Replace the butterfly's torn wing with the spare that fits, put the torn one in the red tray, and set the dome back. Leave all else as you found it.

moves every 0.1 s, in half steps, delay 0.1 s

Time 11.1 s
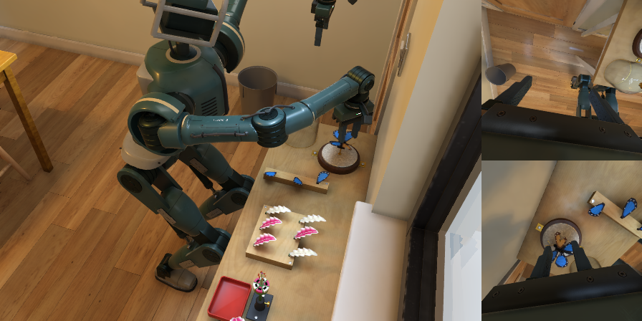C546 R585744505500600500408500460038e521695466 L573714608499600500467499406110e511669649

hold
R502502500
hold
R500500500
R498508500
R496524502500498500500
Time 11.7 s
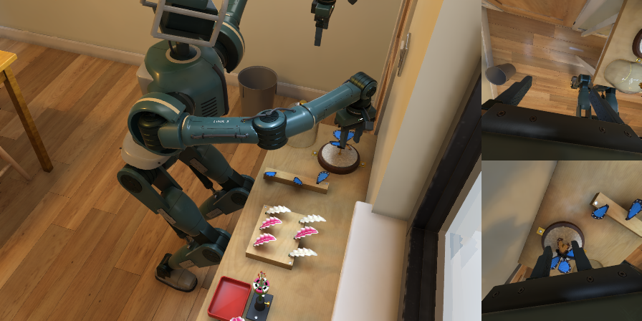C546 R586746504500600500408500461038e521697466 L573714608499600500467499406110e511669649

R496534502
R498534502500498502500
R500526500
R500518500
R500508500
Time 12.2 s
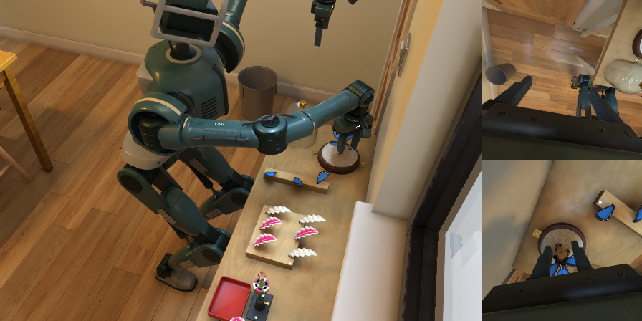C546 R585753505499600500409499460038e522700465 L573714608499600500467499406110e511669649

R500502500
hold
hold
R500500500500500500485
hold
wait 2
